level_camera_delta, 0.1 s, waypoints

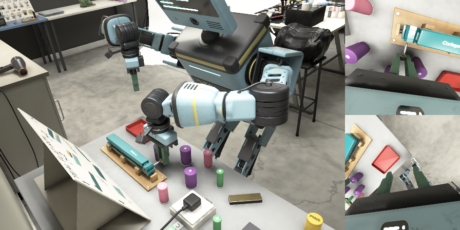R -186 467 1017, 0 100 0, -17 0 99, 55. L -79 597 706, 0 100 -1, -66 1 75, 14. Base. Camera 644, -4 52 85, 100 8 0

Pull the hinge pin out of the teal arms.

R500500500 L506515494501500500486 B500500500
